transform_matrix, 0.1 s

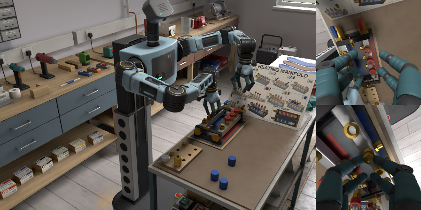R 361 94 101, 7 12 -99, -87 50 0, 15, tips 19 -15 131, 19 16 131, -19 11 129, -19 -10 129. L 462 200 229, -1 0 -100, 97 -26 0, 37, tips 19 27 131, 19 -27 131, -19 -26 131, -19 27 131. Base. Camera 996 -1211 889, -54 71 -46, 80 60 -2
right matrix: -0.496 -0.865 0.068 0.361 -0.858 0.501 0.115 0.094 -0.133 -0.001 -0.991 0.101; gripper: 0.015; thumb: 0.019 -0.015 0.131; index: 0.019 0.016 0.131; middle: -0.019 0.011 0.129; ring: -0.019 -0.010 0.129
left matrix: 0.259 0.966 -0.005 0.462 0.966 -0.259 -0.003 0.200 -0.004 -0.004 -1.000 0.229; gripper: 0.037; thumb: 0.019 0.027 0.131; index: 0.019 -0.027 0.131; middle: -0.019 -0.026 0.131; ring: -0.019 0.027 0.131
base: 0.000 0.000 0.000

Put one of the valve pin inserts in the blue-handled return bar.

right matrix: -0.496 -0.866 0.069 0.361 -0.858 0.501 0.115 0.094 -0.134 -0.002 -0.991 0.100; gripper: 0.019; thumb: 0.019 -0.018 0.131; index: 0.019 0.019 0.131; middle: -0.019 0.014 0.129; ring: -0.019 -0.014 0.129
left matrix: 0.259 0.966 -0.005 0.462 0.966 -0.259 -0.002 0.200 -0.003 -0.005 -1.000 0.229; ring: -0.019 0.026 0.131
